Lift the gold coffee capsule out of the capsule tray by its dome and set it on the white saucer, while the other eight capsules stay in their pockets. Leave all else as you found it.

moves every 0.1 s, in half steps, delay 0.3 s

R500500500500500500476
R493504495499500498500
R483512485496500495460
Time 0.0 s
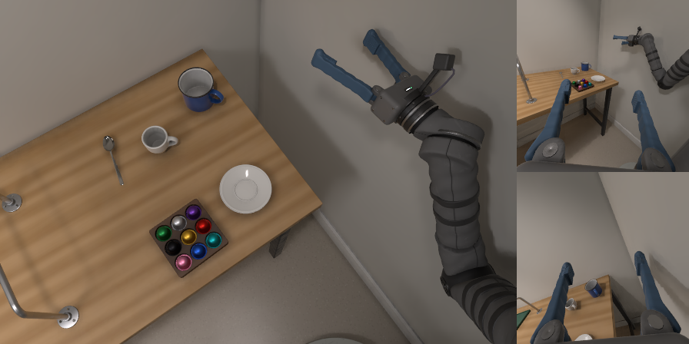C569 R537648369441507580578529555124e606706271 L480672189514507599599508486124e507669049

R466522471492500491460
R449534456489500486460e465508492
R431546440485498481460e451510491
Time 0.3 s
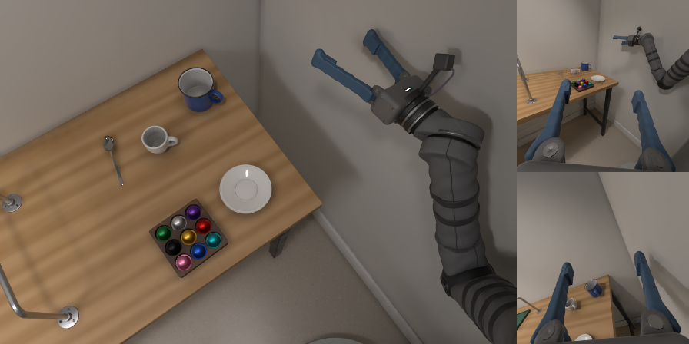C569 R537648369441507580578529555124e606706271 L480672189514507599599508486124e507669049

R418556428483498476460e437510489
R410562421480498472460e427508487
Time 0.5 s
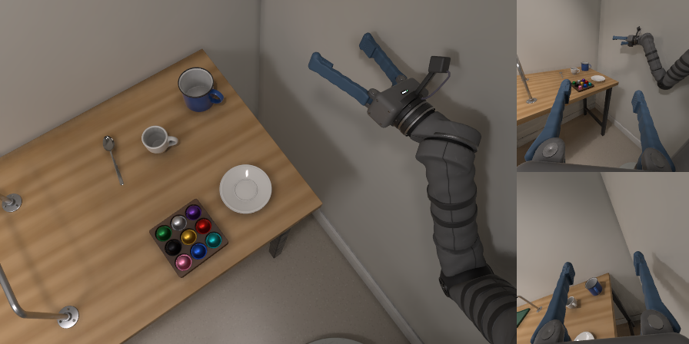C569 R534649367441510580579528555111e604707271 L480672189514507599599508486124e507669049

R406564419480496472464e418506485
R405564418478496474500e412504481
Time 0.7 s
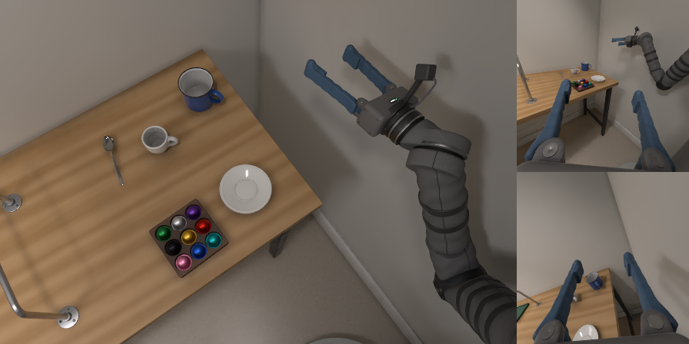C569 R531652364441514580580527554084e601707270 L480672189514507599599508486124e507669049

R403564416477496472500e406502476
R405566415477494472500e403500470
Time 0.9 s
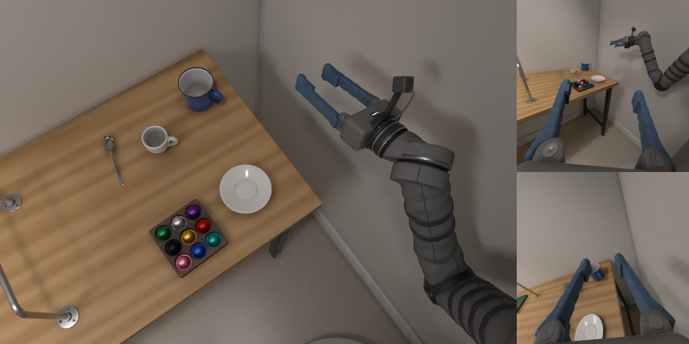C569 R522658357442524578582523553043e595708269 L480672189514507599599508486124e507669049

R406568417477494472500e400496463
R406568417477494472500e402494456
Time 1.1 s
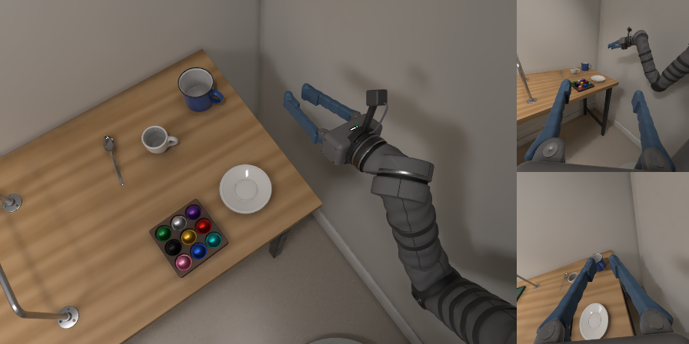C569 R514663350444532576583520553027e589709267 L480672189514507599599508486124e507669049

R406568417478494474500e404490452
R406568417478494474500
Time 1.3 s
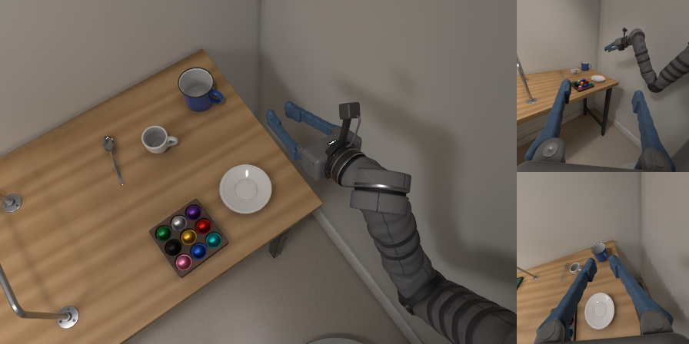C569 R507669343446541573583516553027e581709265 L480672189514507599599508486124e507669049

R406570417478492474500
R409572417478492474500
